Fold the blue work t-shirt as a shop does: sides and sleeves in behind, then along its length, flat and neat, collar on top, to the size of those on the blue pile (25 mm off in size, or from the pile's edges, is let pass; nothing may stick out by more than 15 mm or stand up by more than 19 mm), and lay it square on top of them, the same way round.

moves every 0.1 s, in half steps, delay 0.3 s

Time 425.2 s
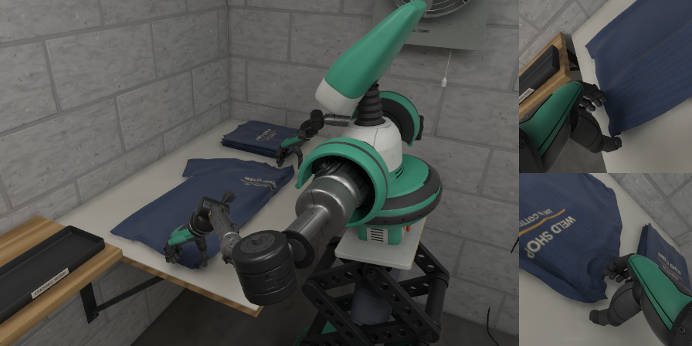C528 R532681612505600497412505547069t515504624i521588625m504588625r487589621l472589609e636633594 L456681469506600501588495454070t515496624i521411626m504412625r487414622l472411609e503611379

R502494500 L500492500
R502492502 L498490502
R500488502 L498490502
R498486502 L498488504
R498486502 L498486504
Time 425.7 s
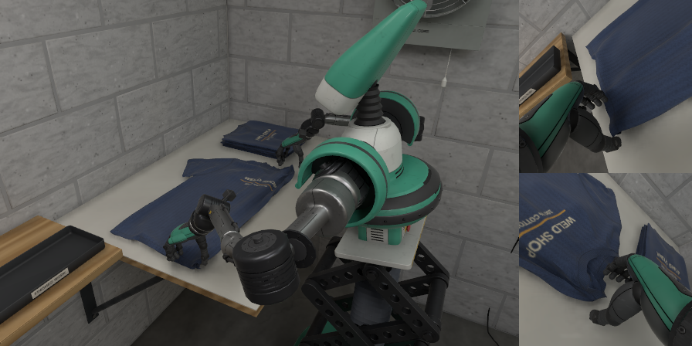C528 R533679612505600497412506547069t515505624i521588625m504588625r488589621l473590609e636634593 L456679469506600501588495454069t515495624i521411626m504412625r487411621l473412610e504610379

R498486502500498500500 L498484504
R496484502 L496484504
R494484504502496502500 L494484506500500502500
R490484505502496504500 L490484507502500502500
R486482505502496504500 L489482509502500502500
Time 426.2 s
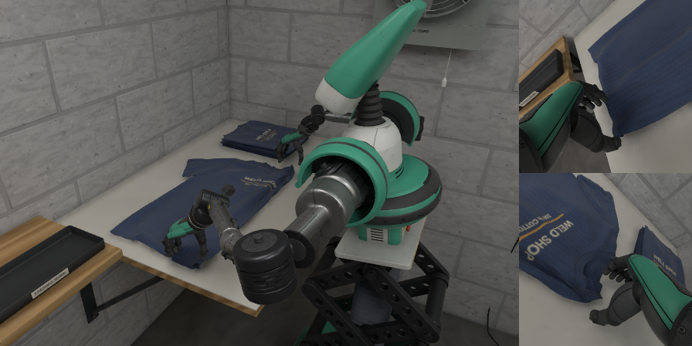C528 R532676613505600497412505546069t515505624i521588625m504588625r488589621l473590609e636633594 L456676470506600501588495453069t515495624i521411626m504412625r487411621l473412610e504610379

R484480507 L487480511
R483480509500496502500 L485480513500500504500
R479480509500496504500 L483478513502500504500
R478480507502496504500 L483478513
R480480507 L485480513502500502500
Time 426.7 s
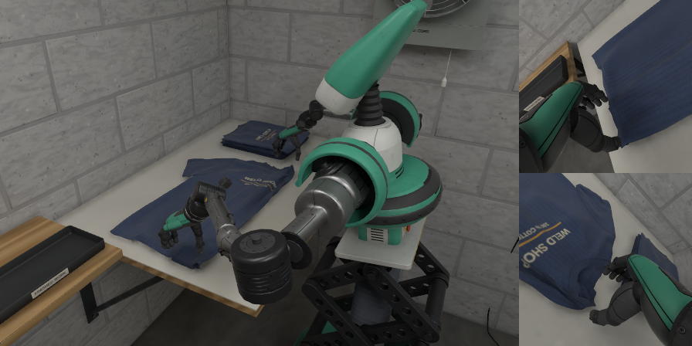C528 R529671614503600499410503544069t515505624i521588625m504588625r488589621l473590609e634631596 L453671472504600502588497453069t515495624i521411626m504412625r487411621l473412610e502611380

R484486505500498502500 L489486511
R492492502 L494492504500500502500
hold
hold
hold
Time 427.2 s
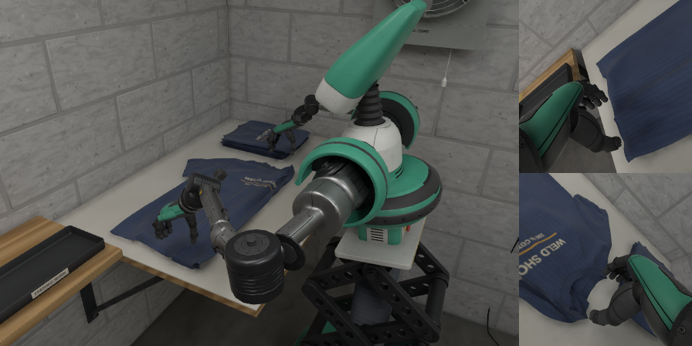C528 R524667616500600500409500541069t515505624i521588625m504588625r488589621l473590609e630626600 L448667476502600503588500453069t515495624i521411626m504412625r487411621l473412610e499613382

R494500502500498500500 L494502502
R486502505 L487504509
R475506510500496500500 L477504515
R467508514500494500500 L469506522
R461508518500494500500 L464508526e472520530
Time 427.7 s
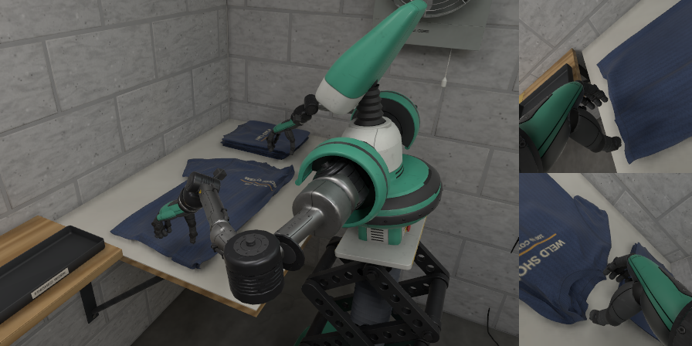C528 R523666616500600500408500540069t515505624i521588625m504588625r488589621l473590609e630625600 L448667476501600503588500453069t515495624i521411626m504412625r487411621l473412610e499613383

R459508521500496500500e437372524 L462508528
R457508523500496500500e431394512 L460506529
R455512519500494500500e428432508 L460508529
R453508519500494500500e434454504 L458506531
R455508519500492502500e438466502 L460506531
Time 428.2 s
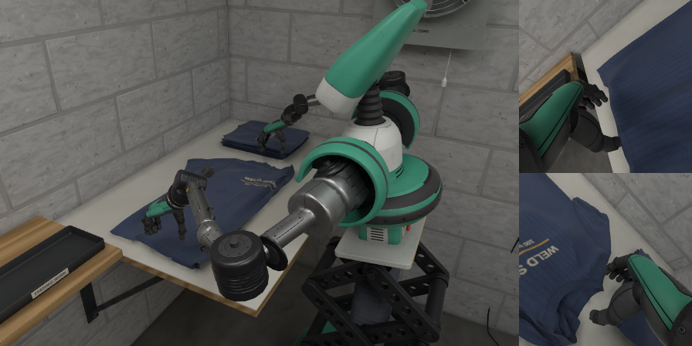C528 R513668621501600500407501535069t515505624i521588625m504589625r488589621l473590609e619600607 L439669483502600503588500453069t515495624i521411626m504412625r487411621l473412610e492619389

R455510519500494502500e442482502 L460510529
R453504519500494502500 L458504527
R459508517500494500500 L464508526
R463506514500494500500 L467506524
R473504512 L475504518
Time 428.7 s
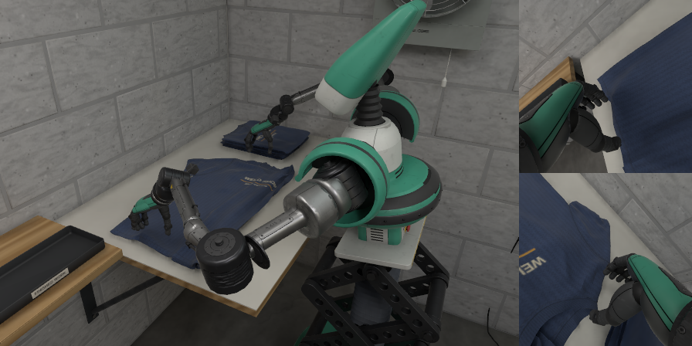C528 R500671626501600500404501530069t515505624i521589625m504589625r488589621l473590609e601588608 L427671491502600503588500453069t515495624i521411626m504412625r487411621l473412610e485625399

R482502507500498502500 L485502511
R492500502 L494500504
hold
hold
hold
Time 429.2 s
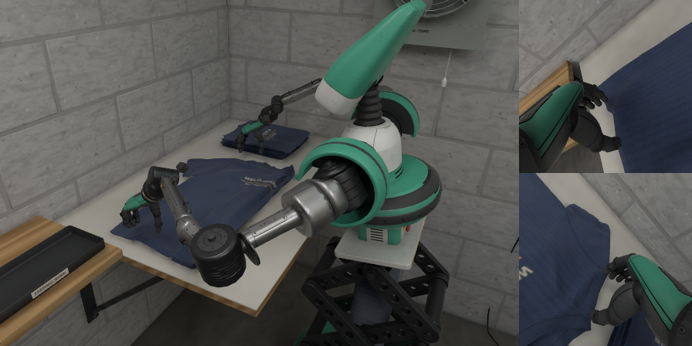C528 R492672629501600500403501526069t515505624i521589625m504589625r488589621l473590609e591588608 L420672495502600503589500454069t515495624i521411626m504412625r487411621l473412610e482628407

hold
L500500500
R500502500 L500504500
R498508502 L496508502
R498516502 L494516506
R496524502 L491524509
R496530502 L489528509
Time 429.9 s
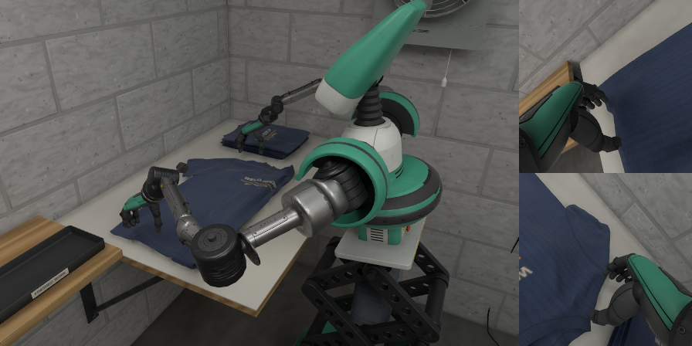C528 R492672629500600500403500526069t515505624i521589625m504589625r488589621l473590609e591588608 L420673495502600503589500454069t515495624i521411626m504412625r487411621l473412610e482628407

R494530502 L489528511
R494528504 L489528511e495506514
R494528502 L489528509e495504514
R496526502 L491524509
R496518502 L492520506
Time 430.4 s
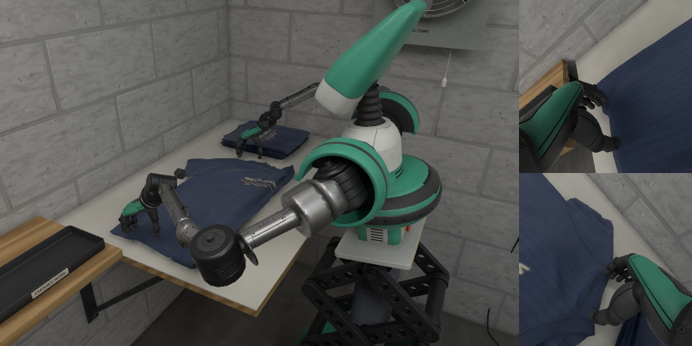C528 R491679629500600500403500526069t515505624i521589625m504589625r488589621l473590609e587591609 L418679498502600503588500453069t515495624i521411626m504412625r487411621l473412610e481631411

R500512500 L496512502
L500504502
R502504500
Rm500501500
hold
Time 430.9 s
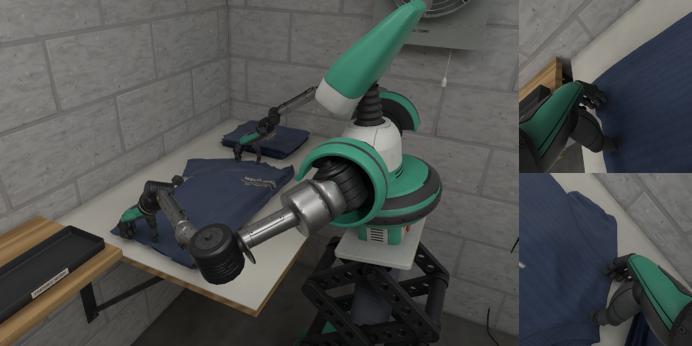C528 R489685630500600500403500526069t515505624i521588625m504588625r488589621l473590609e584593609 L415685500502600503589500453069t515495624i521411626m504412625r487411621l473412610e480632414

hold
hold
L498502500
hold
Rm500502501
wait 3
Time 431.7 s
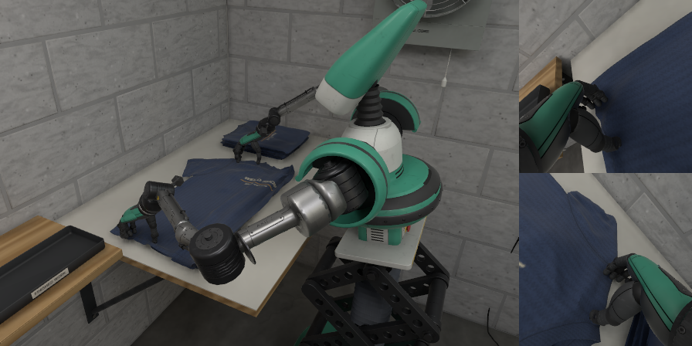C528 R490685630499600500403499526069t515504624i521589625m504588625r488589621l473590609e584593609 L415685500502600503589500454069t515495624i521412626m504412625r487411621l473412610e480632414

hold
Rm500502501 L500502502m500499500
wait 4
Rm500503500 L498502500
L498504500
hold
hold
hold
Rt500504500i500497500m500498500r500497500l499498500 Lt500497500i500501499m500502500r500503500l499499500
Rt500507500i500494500m500495500r500495500l499496500 Lt500495500i500504500m500505500r500505500l499502500
Rr500495500l499497500 Li500504500r500505500
Rt500506500i500495500m500495500r500495500l499500499 Lt500495500i500506500m500505500r500505500
Rt500505500i500495500m500495500r500495500l499503498 Lt500495500i500505500m500505500r500505500l500503499
Rt500505500i500495500m500495500r500495500l499503498 Lt500495500i500505500m500505500r500505500
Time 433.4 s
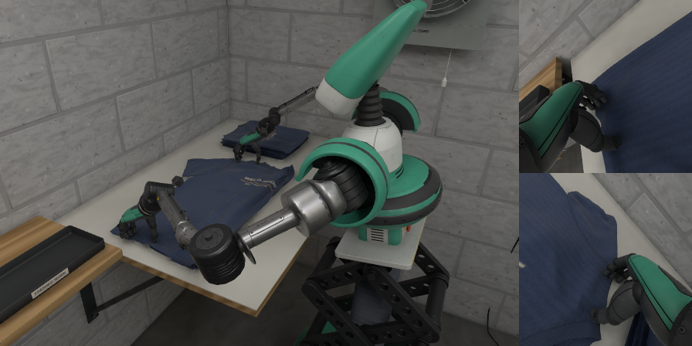C528 R489685630499600500403499526062t515509624i521585625m504587625r488586621l473584611e584593609 L415686500501600504589500453064t515493624i521414625m504414625r487414621l472414610e480633414

Ri500495500m500495500r500495500l499508498 Lt500495500i500505500m500505500r500505500l500503500
Rt500504500i500495500m500495500r500495500 Lt500495500i500505500m500504501r500505500l500505500
Rt500504500i500495500m500496500r500495500 Li500505500m500504501r500505500l500505500
Ri500495500m500496500r500495500 Lt500496500i500505500m500504500r500505500l500504500
Rt500504500i500495500m500496500r500496500 Lt500496500i500505500m500505500r500505500l500505500
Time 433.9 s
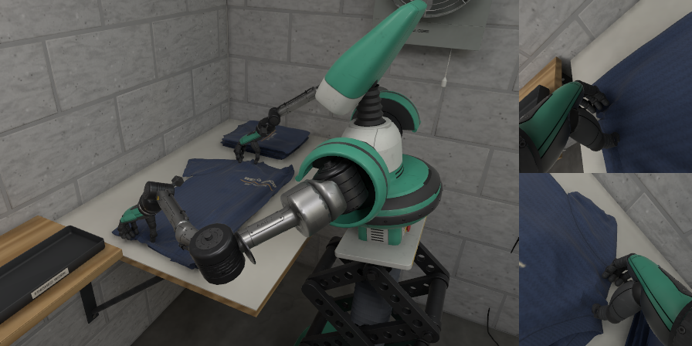C528 R489685630500600500403500526050t515515624i521579625m504580625r488578621l473586610e584593609 L415686500501600503589500453052t515488624i521421625m504421625r487421621l472418609e480633414

Ri500495500m500496500r500496500 Lt500495500i500505500m500505500r500505500l500505500
Rt500503500i500495500m500496500r500496500 Li500505500m500504500r500505500l500505500
Rt500503500i500495500m500496500r500496500 Lt500495500i500505500m500505500r500505500l500505500
Rt500503500i500495500m500496500r500496500 Lt500495500i500505500m500504500r500505500l500505500
Rt500503500i500495500m500496500r500496500 Lt500495500i500505500m500504500r500505500l500505500
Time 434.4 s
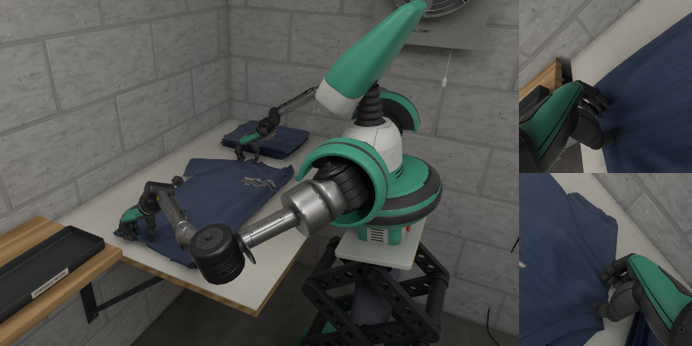C528 R489685630500600500403500526039t515519624i521573625m504574625r488571621l472590609e584593609 L415686500501600504589500453040t515483624i521428625m504427625r487429621l472426609e480633414

Rt500504500i500495500m500496500r500496500 Lt500495500i500506500m500504500r500505500l500505500
Ri500495500m500496500r500496500 Lt500495500i500506500m500504501r500505500l500505500
Rt500504500i500495500m500496501r500496500 Lt500494500i500506500m500504501r500505500l500505500
Rt500504500i500495500m500496501r500496500 Lt500494500i500506500m500504501r500505500l500505500
Rt500504500i500494500m500496500r500496500 Lt500494500i500506500m500505500r500505500l500505500
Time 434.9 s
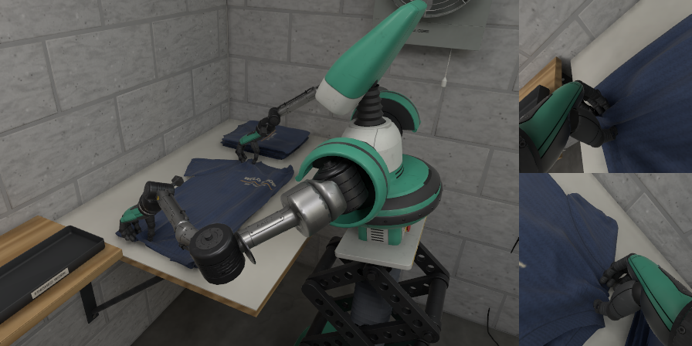C528 R489685630500600500403500526029t515523624i521567625m504568625r488565621l472590609e584593609 L415686500502600504589500453028t515477625i521436626m504434625r487437622l472434609e480633414

Rt499504500i500494500m500495500r500496500 Lt500494500i500507500m500505500r500505500l500506500
Rt499504500i500494500m500495500r500496500 Lt500494500i500507500m500505500r500505500l501506500
Rt500504500i500494500m500495500r500496500 Lt499493500i500508499m500505500r500505500l501506500
Rt500505500i500493500m500495500r500496500 Lt499493499i500508498m500505500r500505500l500506500
Rt500505500i500493500m500495500r500496500 Lt499492499i500507498m500505500r500505500l500505500
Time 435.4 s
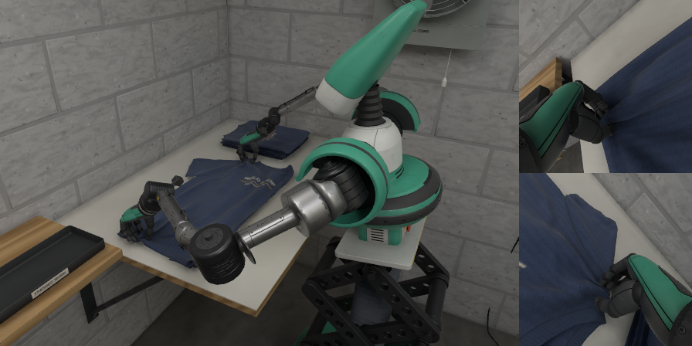C528 R489684630500600500403500526018t515528624i521559626m504561625r488559621l472590609e584593609 L415685500501600504589500453013t516470625i521444626m504441625r487444622l472442609e480633414

Rt500505500i500493499m500495500r500496500 Lt500496499m500505500r500505500l500505500
Rt500505500i500493498m500495500r500496500 Lm500506500
Rt500506499m500495499r500495500 Lm500506500
Rt500502499m500494499r500495500 Lt500488497i499506498m500502499
Ri499497499m500494500r500496500 Lt502471490i498514494m500505496
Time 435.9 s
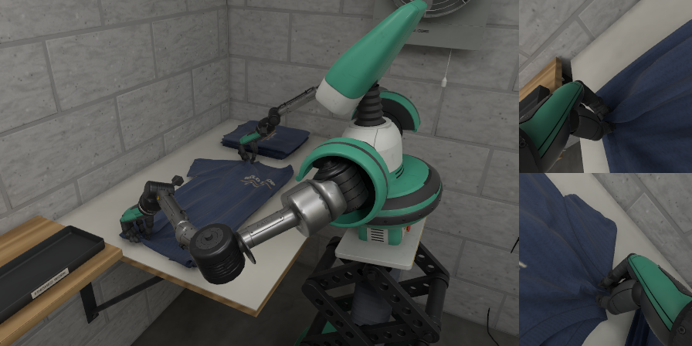C528 R490684630500600500403500526005t515532625i522551626m504554626r488553621l472590609e584593609 L415685500502600504589500453005t515468626i522449626m504447626r487452622l472450610e480633414

Rt501518494i498489496m500496498 Lt504458480i497522489m501509494
Rt503534486i497482492m501494495l501499500 Lt505454475i495524487m501511493
Rt505544477i497476487m501491493l501498501
Li496525487
Rl500498501
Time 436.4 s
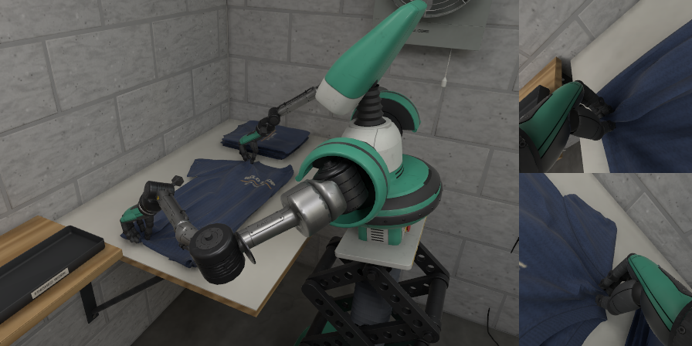C528 R490685630500600500403500526002t515532625i521549625m504549626r488547622l472590609e583593609 L415685500502600503588500453001t516466625i523450626m504450625r487453622l472452609e480633414

Ri497475487l500499500 Lt506457476m501511494
Rl500501500
hold
Rl500499500
Rl500499500
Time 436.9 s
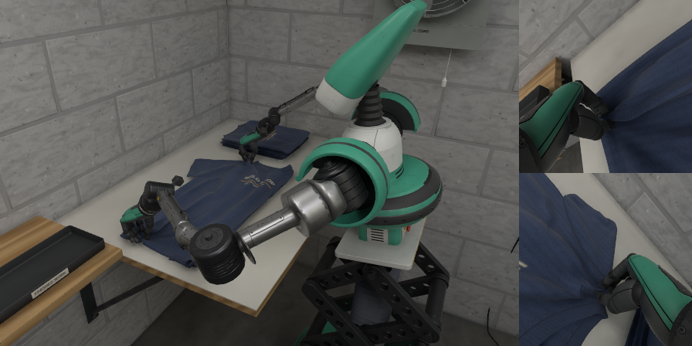C528 R490685630500600500403500526000t515537624i521551626m505551625r488547621l473587610e584593609 L415685500502600504588500453001t515465625i521449626m505450625r487453622l472452609e480633414

hold
Rl500499500
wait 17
R502498500 L502496498
R504490500500502500500 L504488498
R506478502500504500500 L504478496
R508468500500504500500 L506468496
R510466499500504498500 L508464494
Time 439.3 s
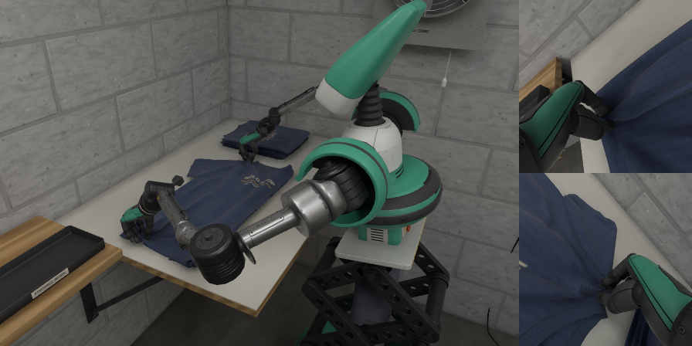C528 R490684630500600500403500526000t516537624i521551626m505551625r488547621l472585610e584593609 L415685500502600503589500454001t515465625i521449626m506450625r487453622l472452609e480632414

R508468500500504498500 L506464494
R506476500500504500500 L504472496
R504482500 L504482498
R502490500500502500500 L504490498
hold
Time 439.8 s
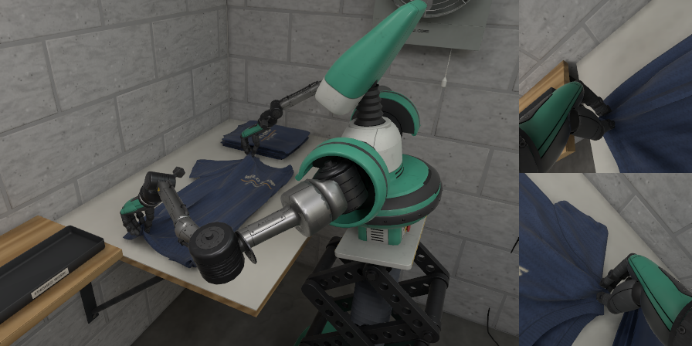C528 R492676630500600500404500530000t515537624i521551626m505551625r488547621l472585610e588589608 L417677498501600503589500454001t515465625i521449626m506450625r487453622l472452609e480630411

L500500500
hold
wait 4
R504494498 L504494498
R508488498 L508488496
R514476497 L513476491500500502500
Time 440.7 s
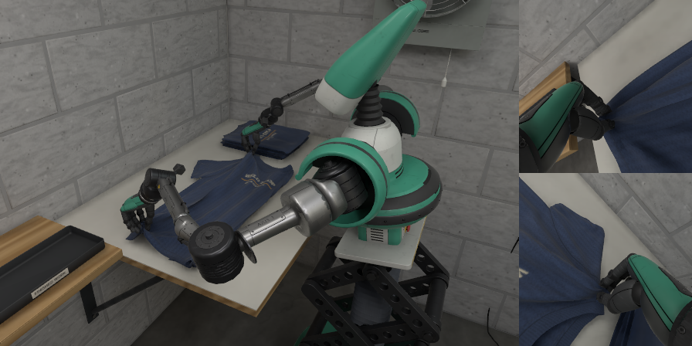C528 R492675630500600500405500531000t515537624i521551626m505551625r488547621l472585610e589588608 L417675498502600503589500454001t515465625i521449626m506450625r487453622l472452609e480629411

R522466495500502502500 L521466487
R528456492 L529456482500500502500
R529450490502502502500 L533450480502500502500
R531444490502504502500 L535446480
R534442492500504502500 L535442480500500502500
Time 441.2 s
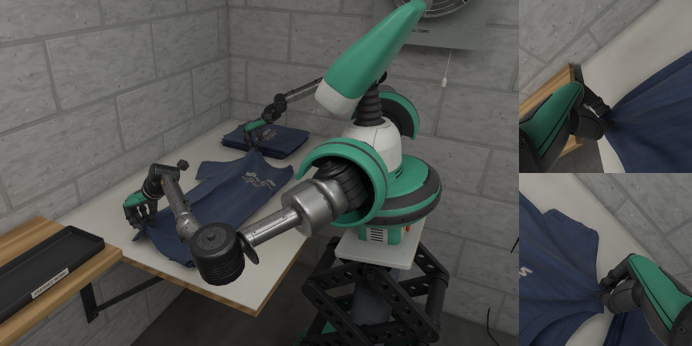C528 R496669629499600500405499532000t515537624i521551626m505551625r488547621l472585610e594587608 L421670496500600503589501454001t515465625i521449626m506450625r487453622l472452609e481628408

R532440492500502502500 L533440482500500502500
R530438494500502502500 L531438484e511472475
R528438496500502502500 L529438486502500502500
R526438498500502502500 L527438488
R522438501502504502500 L524440495500502502500
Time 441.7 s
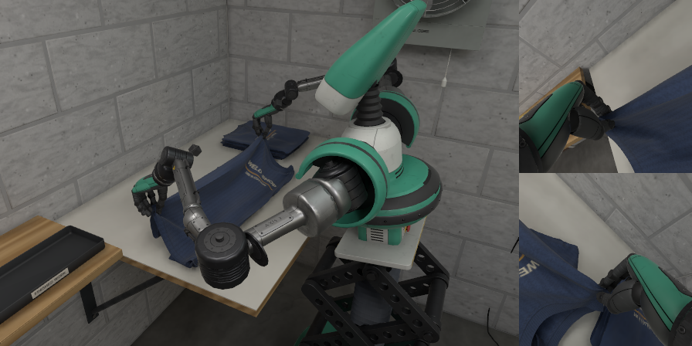C528 R504653627496600502406496534000t515537624i521551626m505551625r488547621l472585610e609587607 L430654491498600505589504454001t515465625i521449626m506450625r487453622l472452609e484622400

R518436505 L518438499500502502500
R517436509500502502500 L514436503502500502500
R515436511502500504500 L512436505502500502500
R513436509502500506500 L512434507
R513436509502500506500 L512436507500500502500
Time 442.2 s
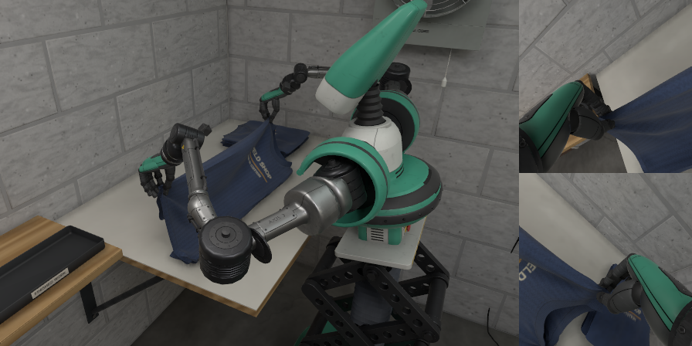C528 R510637627494600503407493537000t515537624i521551626m505551625r488547621l472585610e620593606 L436638489495600506588507453001t515465625i521449626m506450625r487453622l472452609e486616397

R513436509502500506500 L510436507502500504500
R513434511502500506500 L510436507502500504500
R513434511502500506500 L511434509502500504500e485478521
R511434509502500506500 L511434509
R511434509502500506500 L513434509500500504500
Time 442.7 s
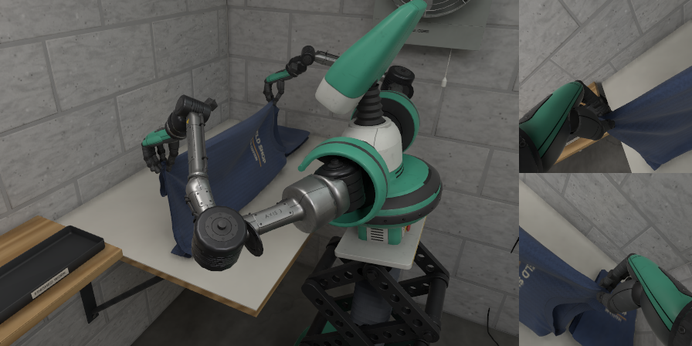C528 R514619630488599505408487537000t515537624i521551626m505551625r488547621l472585610e623596605 L439620491492599508588511454001t515465625i521449626m506450625r487453622l472452609e482613401

R513434509502500506500 L510432507502500504500
R513434509502500506500 L510432507502500504500
R511432509502500506500 L513432509
R511432509502500506500 L513432509502500504500
R511434509502500506500 L513432509502500504500
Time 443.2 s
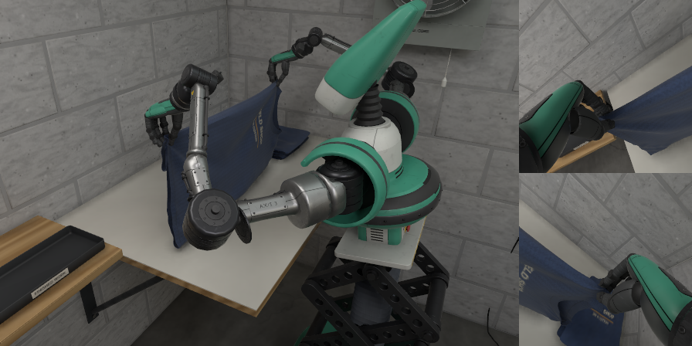C528 R517600633481598507409480536000t515537624i521551626m505551625r488547621l472585610e623591604 L442601494489599510588514454001t515465625i521449626m506449625r487453622l472452609e478606409

R510434507504500506500 L513432509500500504500
R510432507504502506500 L513432509500500504500e496458528
R510436507502500506500 L510434507502500504500e498462526
R510440507502500506500 L510438507502500504500e499462524
R508448507502500506500 L510446507502500504500e503462516
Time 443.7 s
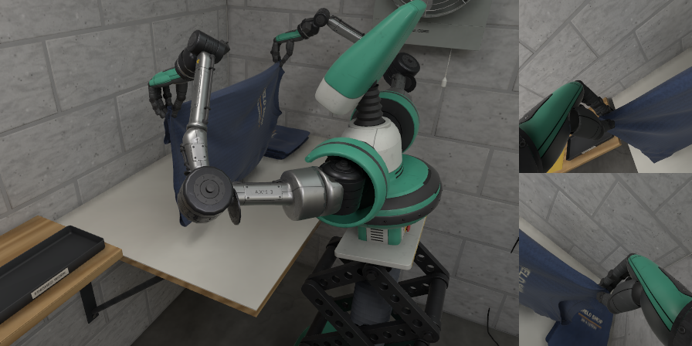C528 R519584635477597510410475536000t515537624i521551626m505551625r488547621l472585610e623585602 L445584497486598511587517454001t515465625i521449626m506449625r487453622l472452609e475600417

R504456506e500486494 L508454506e507464510
R504468502500500504500e496486494 L504466504e504472506
R502482502e494492496 L502482502500500502500
hold
hold
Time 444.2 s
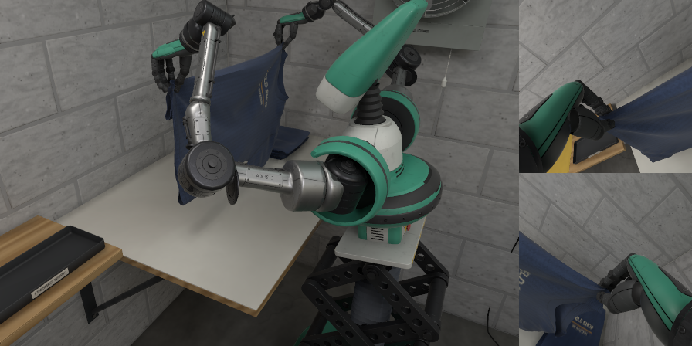C528 R521569637472595511411470535000t516537624i522551626m505551625r488547621l472585610e622578600 L447570498484598512587520455001t515465625i521449626m506449625r487453622l472452609e475589422

hold
L502498498
hold
hold
L500498500
